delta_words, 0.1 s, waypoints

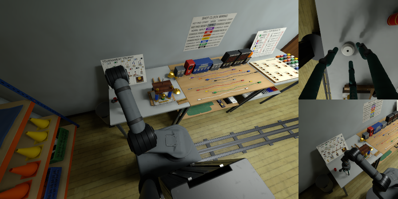R -199 812 447, 0 100 0, -86 0 51, 71. Base. Head -17 56. Camera 1614, 0 83 56, 100 0 0

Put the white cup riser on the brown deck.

R down 10 near 1 tipaway 0 B500500500 E498500
